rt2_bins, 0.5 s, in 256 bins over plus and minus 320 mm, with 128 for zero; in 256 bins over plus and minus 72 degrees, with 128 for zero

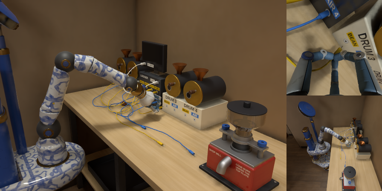R 628 -123 46, 71 1 -71, 32 -90 31, 1, tips 0 -9 133, 5 3 130, -8 6 133. Base. Camera -171 -1165 599, 52 78 -34, 83 -56 -1

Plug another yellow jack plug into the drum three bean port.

0 135 129 129 128 131 130 255 128 128 128 128 128 128 128 128 128 128 128 128
